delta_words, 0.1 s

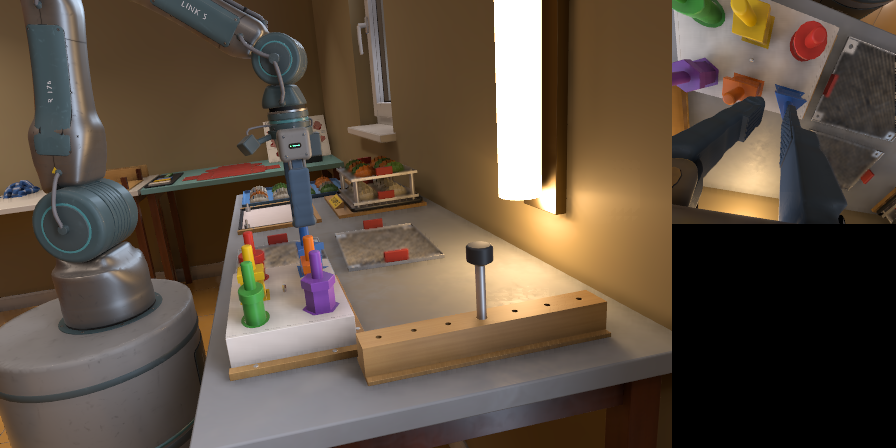R -78 188 759, 0 100 1, -17 -1 99, 25. Base. Camera 336, -3 26 96, 99 11 0

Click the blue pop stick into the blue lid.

R up 7 away 1 tipaway 0 B500500500
